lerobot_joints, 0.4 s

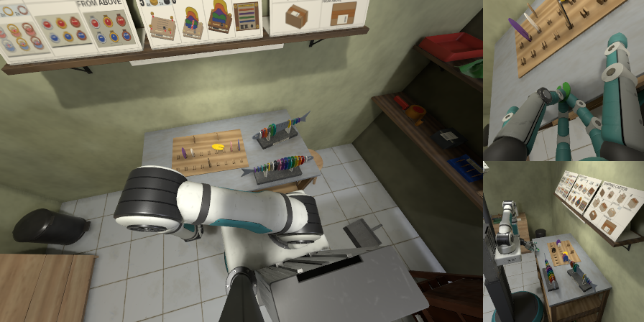R joints -77 53 127 -103 51 0, 334 337 52, 78 -1 -63, -63 0 -78, 2, tips 0 -7 146, 100 -33 140, 6 8 147, -6 8 147, -91 -30 145. Torso joints 766. Base. Head -14 59. Camera 6 174 896, 50 -13 -86, -24 -97 0
{"j1.pos": -76.8, "j2.pos": 52.8, "j3.pos": 127.0, "j4.pos": -102.7, "j5.pos": 51.0, "j6.pos": -0.1, "grip.pos": 1, "thumb_x.pos": 0.0, "thumb_y.pos": -7.0, "thumb_z.pos": 146.2, "index_x.pos": 99.9, "index_y.pos": -32.6, "index_z.pos": 140.0, "middle_x.pos": 6.4, "middle_y.pos": 7.7, "middle_z.pos": 147.3, "ring_x.pos": -6.1, "ring_y.pos": 7.9, "ring_z.pos": 147.1, "little_x.pos": -90.6, "little_y.pos": -29.7, "little_z.pos": 144.9, "t1.pos": 766.3, "forward.pos": 0.0, "left.pos": 0.0, "turn_left.pos": 0.0, "pan.pos": -13.9, "tilt.pos": 59.2}

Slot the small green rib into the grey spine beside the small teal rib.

{"j1.pos": -76.1, "j2.pos": 44.0, "j3.pos": 131.9, "j4.pos": -100.3, "j5.pos": 50.2, "j6.pos": -4.9, "grip.pos": 0, "thumb_x.pos": 0.0, "thumb_y.pos": -2.0, "thumb_z.pos": 143.4, "index_x.pos": 99.2, "index_y.pos": -32.2, "index_z.pos": 140.9, "middle_x.pos": 1.6, "middle_y.pos": 1.1, "middle_z.pos": 142.4, "ring_x.pos": -1.2, "ring_y.pos": 2.0, "ring_z.pos": 142.4, "little_x.pos": -90.3, "little_y.pos": -29.7, "little_z.pos": 145.1, "t1.pos": 766.4, "forward.pos": 0.0, "left.pos": 0.2, "turn_left.pos": 0.0, "pan.pos": -13.9, "tilt.pos": 59.1}
